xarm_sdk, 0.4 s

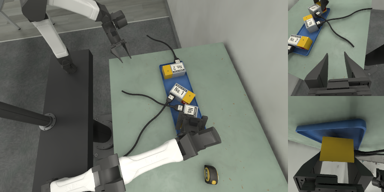R 659 -104 48, 32 73 -61, -93 36 -6, 67. L 399 246 148, 29 -69 -66, -93 -37 -2, 47. Camera 461 -201 723, 0 37 -93, 99 -14 -5
right.set_servo_cartesian([658.8, -104.4, 48.1, -174.3, 52.2, -106.6])
right.set_gripper_position(754)
left.set_servo_cartesian([398.7, 246.4, 147.9, -178.5, -48.5, -69.4])
left.set_gripper_position(534)

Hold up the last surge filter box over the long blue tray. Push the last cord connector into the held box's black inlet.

right.set_servo_cartesian([659.5, -103.7, 35.5, -176.9, 53.4, -107.9])
right.set_gripper_position(634)
left.set_servo_cartesian([398.7, 246.4, 148.0, -178.5, -48.5, -69.4])
